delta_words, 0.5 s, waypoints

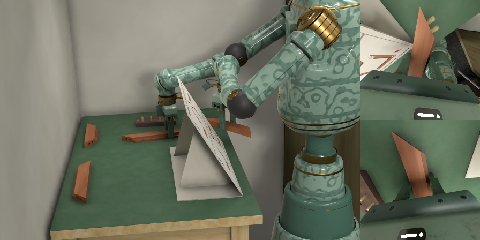R -75 751 1998, 1 100 1, 22 1 -97, 44. L 139 689 1901, 0 100 0, 73 0 69, 44. Base. Camera 765, -2 33 94, 100 5 0

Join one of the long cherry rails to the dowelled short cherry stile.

R up 18 away 1 tipaway 0 close 10 L right 6 up 2 away 6 ccw 1 close 10 B500500500
